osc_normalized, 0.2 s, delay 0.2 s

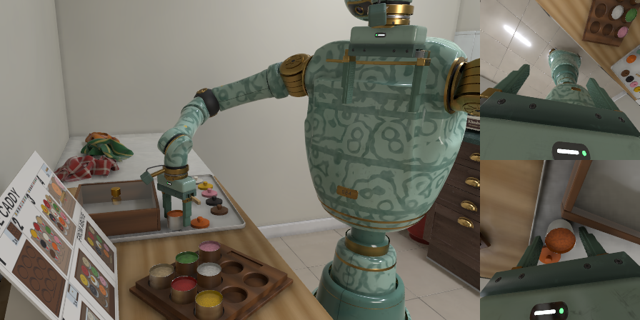R 429 -358 852, 0 -1 -100, 7 -100 1, 70. L 357 152 1222, -1 -1 -100, 0 -100 1, 110. Base. Camera 988 446 1296, -68 -68 -27, -71 70 2

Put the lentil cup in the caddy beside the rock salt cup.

[0.000, 0.005, 0.002, 0.004, -0.012, 0.000, 0.45, 0.000, 0.000, 0.000, 0.000, 0.000, 0.000, -1.00, 0.000, 0.000, 0.000]
